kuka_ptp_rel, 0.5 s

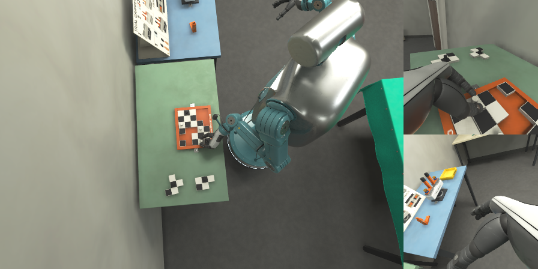R joints -28 18 44 143 50 -76 73, 319 -371 247, 51 63 -59, 54 -77 -35, 96, tips 15 -12 123, 21 106 124, 4 106 125. L joints -26 7 -12 113 -54 -83 157, 265 367 36, 64 31 -70, 48 -87 5, 10, tips 15 -28 125, 16 -61 126, 6 -44 67. Torso joints 409. Base. Camera 97 578 1399, 14 -17 -98, -82 -58 -1

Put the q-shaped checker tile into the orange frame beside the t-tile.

R: PTP_REL {A1 0.04, A2 0.11, A3 0.17, A4 0.15, A5 0.14, A6 -0.17, A7 0.16}
L: PTP_REL {A1 -0.76, A2 0.87, A3 -0.12, A4 3.72, A5 0.73, A6 -2.05, A7 -1.95}
L: GRIP(21.0)
L: SET_thumb({thumb_x 0.4, thumb_y 1.6, thumb_z 0.1})
L: SET_index({index_x 0.0, index_y -3.8, index_z -0.2})
L: SET_middle({middle_x 0.1, middle_y -0.7, middle_z 2.6})
SET_torso({t1 -1.1})
